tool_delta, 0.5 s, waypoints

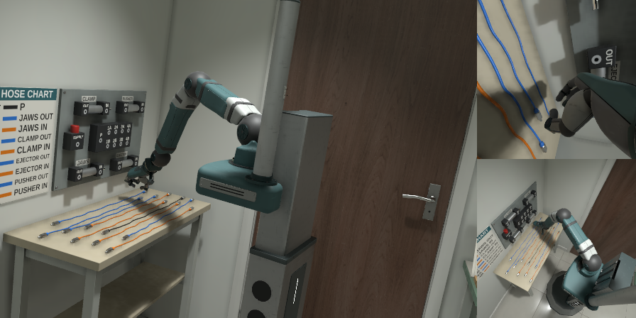R -351 545 1995, 8 84 54, -97 -7 25, 11, tips 17 29 106, 18 66 108, 6 44 74. Base. Camera 602, 3 18 98, 99 -15 0

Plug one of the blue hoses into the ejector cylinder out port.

R503495544502500502501t500500500i500500500m500500501 B500500500
